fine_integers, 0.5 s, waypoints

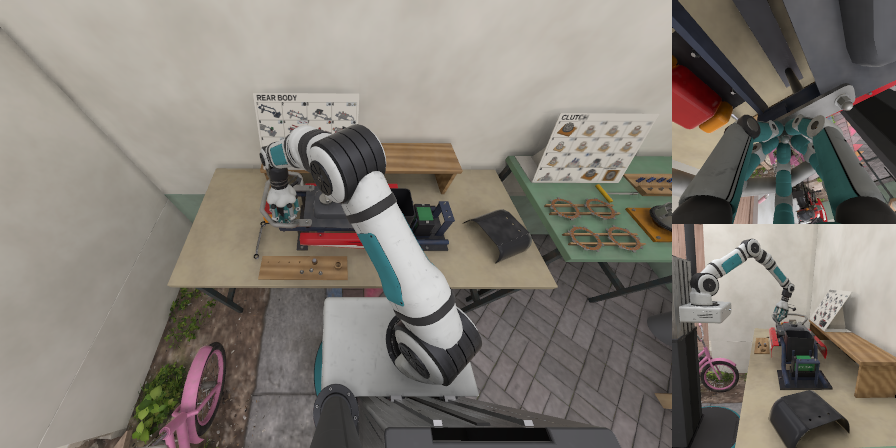R 494 379 196, -27 0 -96, -96 -9 26, 16, tips 0 -15 146, 16 -5 146, 10 14 146, -10 12 146, -15 -4 146. Base. Head 0 57. Camera 12 189 906, 54 0 -84, 0 -100 0
49363,37898,19623,21771,-19861,-2974,1571,0,-1511,14594,1552,-538,14632,986,1357,14635,-966,1235,14553,-1467,-410,14600,0,0,0,13,9957

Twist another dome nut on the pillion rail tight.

49237,37887,19797,21191,-19163,-4039,1746,0,-1647,14601,1609,-570,14645,1036,1393,14640,-1030,1369,14600,-1556,-510,14609,4,2,3,8,9959
